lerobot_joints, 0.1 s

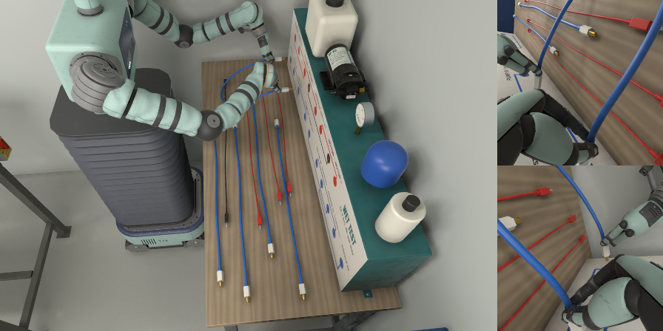R joints 60 16 -54 68 70 -52 -34, 575 70 90, 50 0 -87, -1 100 0, 0, tips 12 32 105, 13 49 107, 5 38 53. L joints 33 18 6 84 72 -102 -63, 575 255 90, 51 21 -83, -5 98 22, 0, tips 13 -31 104, 13 -49 105, 5 -38 53. Torso joints 294. Base. Camera 372 -914 1011, 5 57 -82, 100 -9 0
{"right_j1.pos": 60.5, "right_j2.pos": 15.9, "right_j3.pos": -54.1, "right_j4.pos": 68.0, "right_j5.pos": 69.8, "right_j6.pos": -51.8, "right_j7.pos": -33.5, "right_grip.pos": 0, "right_thumb_x.pos": 12.4, "right_thumb_y.pos": 31.7, "right_thumb_z.pos": 105.5, "right_index_x.pos": 13.2, "right_index_y.pos": 48.9, "right_index_z.pos": 106.7, "right_middle_x.pos": 5.2, "right_middle_y.pos": 37.7, "right_middle_z.pos": 52.8, "left_j1.pos": 33.4, "left_j2.pos": 17.9, "left_j3.pos": 5.6, "left_j4.pos": 84.3, "left_j5.pos": 71.6, "left_j6.pos": -101.9, "left_j7.pos": -62.8, "left_grip.pos": 0, "left_thumb_x.pos": 12.8, "left_thumb_y.pos": -31.4, "left_thumb_z.pos": 104.3, "left_index_x.pos": 13.2, "left_index_y.pos": -49.1, "left_index_z.pos": 105.0, "left_middle_x.pos": 5.3, "left_middle_y.pos": -37.7, "left_middle_z.pos": 53.1, "t1.pos": 293.6, "forward.pos": 0.0, "left.pos": 0.0, "turn_left.pos": 0.0}

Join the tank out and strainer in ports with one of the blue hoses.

{"right_j1.pos": 60.8, "right_j2.pos": 14.8, "right_j3.pos": -54.1, "right_j4.pos": 64.2, "right_j5.pos": 72.7, "right_j6.pos": -49.9, "right_j7.pos": -39.3, "right_grip.pos": 0, "right_thumb_x.pos": 13.7, "right_thumb_y.pos": 48.9, "right_thumb_z.pos": 99.5, "right_index_x.pos": 15.6, "right_index_y.pos": 30.6, "right_index_z.pos": 99.7, "right_middle_x.pos": 5.2, "right_middle_y.pos": 37.9, "right_middle_z.pos": 53.2, "left_j1.pos": 33.9, "left_j2.pos": 17.9, "left_j3.pos": 5.8, "left_j4.pos": 81.5, "left_j5.pos": 71.5, "left_j6.pos": -100.0, "left_j7.pos": -65.7, "left_grip.pos": 0, "left_thumb_x.pos": 13.7, "left_thumb_y.pos": -44.1, "left_thumb_z.pos": 99.8, "left_index_x.pos": 15.2, "left_index_y.pos": -36.7, "left_index_z.pos": 100.5, "left_middle_x.pos": 5.2, "left_middle_y.pos": -37.7, "left_middle_z.pos": 52.9, "t1.pos": 293.6, "forward.pos": 0.0, "left.pos": 0.1, "turn_left.pos": 0.0}
